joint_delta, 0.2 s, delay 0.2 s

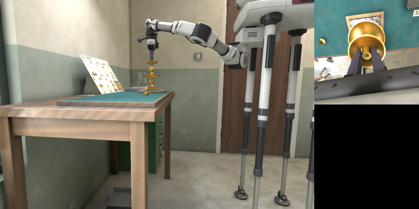R joints -53 108 76 82 74 106 -43, 778 91 1031, 1 0 -100, 18 -98 0, 21. Torso joints 545. Base. Camera 478 1279 894, 21 -97 -12, -98 -22 0

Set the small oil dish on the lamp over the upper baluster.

R497494504508504494497491
